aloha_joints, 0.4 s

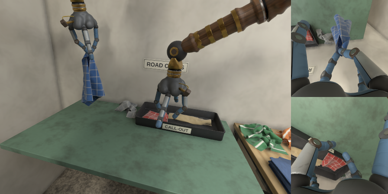R joints 39 95 -122 114 81 -59 -4, 580 -161 169, 0 0 -100, 17 99 0, 36, tips 0 -28 179, 146 0 158, 0 27 179, -146 0 157. L joints 63 98 -90 119 84 -79 6, 665 306 421, 26 1 -97, -61 78 -15, 0, tips 0 9 179, 116 0 177, 0 -11 179, -116 0 177. Torso joints 479. Base. Camera -42 -196 485, 90 22 -36, 26 -96 6
[1.100, 1.706, -1.565, 2.069, 1.466, -1.375, 0.103, 0.00, 0.000, 0.009, 0.179, 0.116, 0.000, 0.177, 0.000, -0.011, 0.179, -0.116, 0.000, 0.177, 0.678, 1.651, -2.121, 1.984, 1.413, -1.033, -0.073, 0.18, 0.000, -0.028, 0.179, 0.146, 0.000, 0.158, 0.000, 0.027, 0.179, -0.146, 0.000, 0.157, 0.479, 0.000, 0.000, 0.000]

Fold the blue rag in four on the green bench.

[1.020, 1.718, -1.556, 2.148, 1.475, -1.409, 0.478, 0.00, 0.000, -0.003, 0.172, 0.116, 0.000, 0.177, 0.000, 0.006, 0.169, -0.115, 0.000, 0.177, 0.679, 1.651, -2.121, 1.984, 1.413, -1.033, -0.073, 0.18, 0.000, -0.028, 0.179, 0.146, 0.000, 0.158, 0.000, 0.027, 0.179, -0.146, 0.000, 0.157, 0.479, 0.000, 0.000, 0.000]
